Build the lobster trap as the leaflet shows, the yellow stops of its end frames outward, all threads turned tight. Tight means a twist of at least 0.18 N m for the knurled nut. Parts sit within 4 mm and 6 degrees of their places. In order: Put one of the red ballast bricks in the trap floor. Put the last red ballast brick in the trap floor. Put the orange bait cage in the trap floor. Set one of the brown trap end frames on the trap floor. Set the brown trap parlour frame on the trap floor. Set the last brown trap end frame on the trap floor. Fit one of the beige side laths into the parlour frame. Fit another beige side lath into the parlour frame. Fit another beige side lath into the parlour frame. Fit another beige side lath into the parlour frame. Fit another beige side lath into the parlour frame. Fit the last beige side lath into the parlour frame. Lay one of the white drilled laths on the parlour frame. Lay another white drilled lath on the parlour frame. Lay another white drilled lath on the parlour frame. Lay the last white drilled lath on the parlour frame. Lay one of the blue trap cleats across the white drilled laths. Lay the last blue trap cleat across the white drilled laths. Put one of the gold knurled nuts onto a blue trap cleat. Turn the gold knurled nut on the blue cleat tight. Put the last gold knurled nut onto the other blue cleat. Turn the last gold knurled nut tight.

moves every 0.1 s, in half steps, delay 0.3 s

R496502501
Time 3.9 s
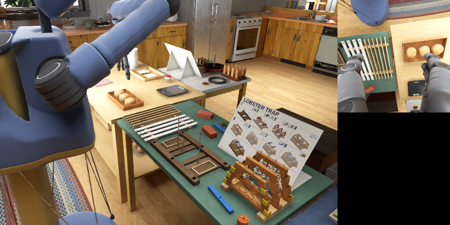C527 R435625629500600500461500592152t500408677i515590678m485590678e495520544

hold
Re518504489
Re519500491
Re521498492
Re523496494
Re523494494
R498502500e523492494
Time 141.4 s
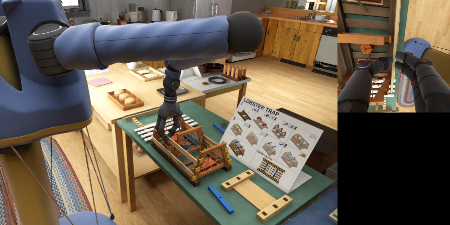C527 R502667513494600495417492445001t500488676i515512678m485511678e547531434

R503516506
R499512504
R498508502
R496506501
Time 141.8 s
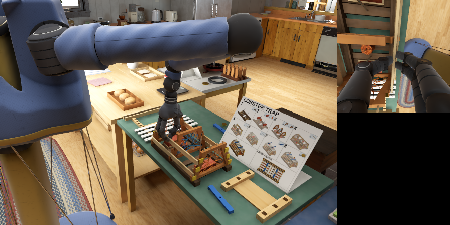C527 R502668514495600494417492445001t500488676i515512678m485511678e547532435

R494504503
R493504505
R495504505502500500500
R498504502502500502500
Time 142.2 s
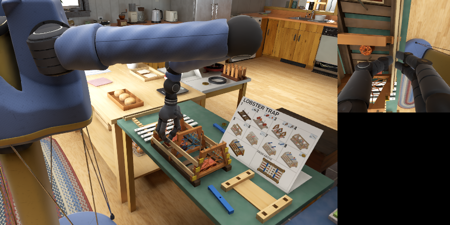C527 R502670514495600494417492445001t500488676i515512678m485511678e547534436

R498510498502500502500
R496514499
R496510501
hold
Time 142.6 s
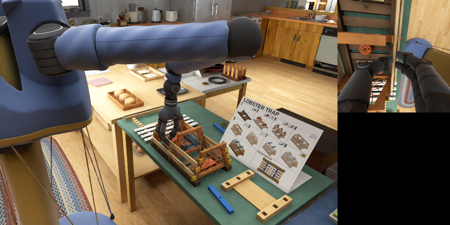C527 R502671514494600495417492445001t500488676i515512678m485511678e547535436

hold
hold
hold
Rt500512495i500490496m500489496
Rt500499500i500499500m500499500
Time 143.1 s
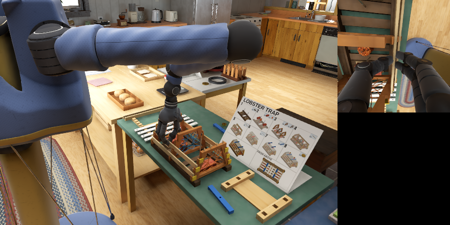C527 R502673514494600495417492445001t500488676i515512678m485511678e547537435

Rt500499500i500501500m500501500
Rt500498500i500503500m500503500
Rt500497499i500504499m500504499
Rt500496500i500504500m500505500
Rt500496500m500503500
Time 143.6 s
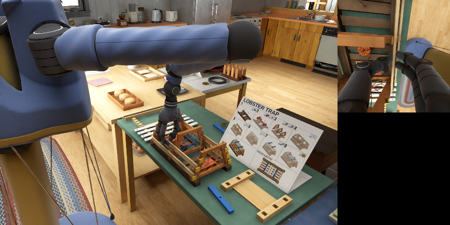C527 R502673514494600495417492445004t500486677i515513678m485513679e547537435

hold
hold
hold
R495476505i500499500m500499500
R494450513t500503499i500497499m500496499e495468481
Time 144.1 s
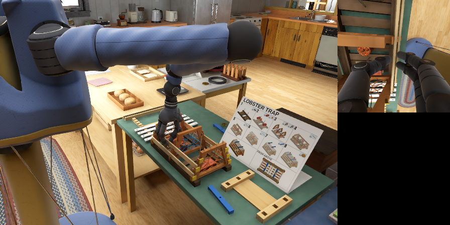C527 R502673514494600495417492445014t500481676i515517678m485517678e547537435

R492428534500506500500t500502500i500498500m500498500e493452497
R488416557498516502500t500504499i500497499m500496499e494450513
R486416580498528502500t500500501i500500501m500501500e495458531
R483424597498538502500m500501500e498464543
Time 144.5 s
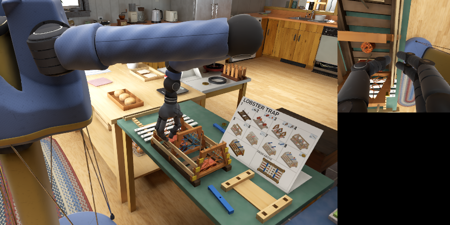C527 R502666515494600496417493445011t500482676i515516678m485515678e547533435

R481440609499546504500e498480555
R480458613499548506500e497498563
R480486617499550506500i500500499e503520562
R478514618501552504500
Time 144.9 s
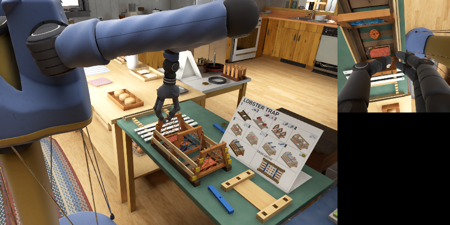C527 R499649533492600496407491465010t500483677i515516679m485515678e546521446

R478538616501552504500
R480550613503550504500
R480554613503550504500e499572563
R479554611505550503500e496570558
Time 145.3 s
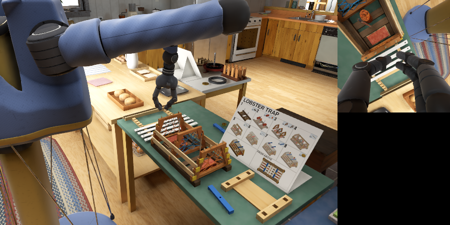C527 R495648558487599499401487502010t500483677i515515678m485515678e545522466

R477554612505550503500
R479556611504550501500
R480556613504550501500
R482556613506550501500e484576556
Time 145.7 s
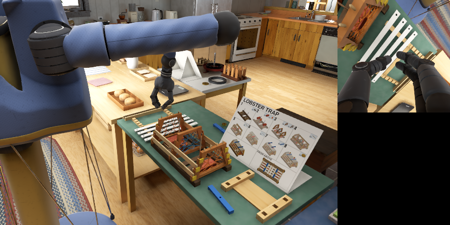C527 R491659582484599505409484537010t500483677i515516678m485515678e544535484

R481556611506548501500e479570553
R479554609504546501500e474568558
R479554609504534501500e467566565
R480554605504522499500e463560566
